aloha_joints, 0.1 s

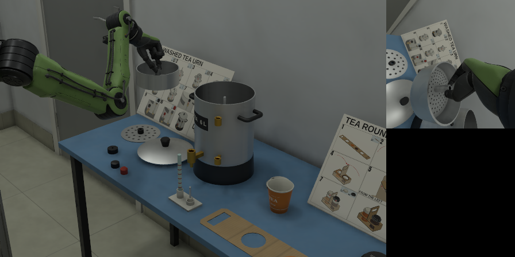R joints 40 32 100 -106 -7, 562 -443 319, -13 -45 -88, 96 -28 0, 5, tips 15 32 124, 16 59 125, 6 45 63, -10 43 56. Torso joints 698. Base. Camera -1312 -847 1026, 89 13 -44, 14 -99 -1
[0.703, 0.561, 1.752, -1.849, -0.114, 0.05, 0.015, 0.032, 0.124, 0.016, 0.059, 0.125, 0.006, 0.045, 0.063, -0.010, 0.043, 0.056, 0.698, 0.000, 0.000, 0.000]

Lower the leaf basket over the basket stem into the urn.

[0.773, 0.646, 1.663, -1.870, -0.079, 0.00, 0.016, 0.046, 0.120, 0.018, 0.048, 0.121, 0.006, 0.045, 0.063, -0.010, 0.043, 0.056, 0.698, 0.000, 0.000, 0.000]
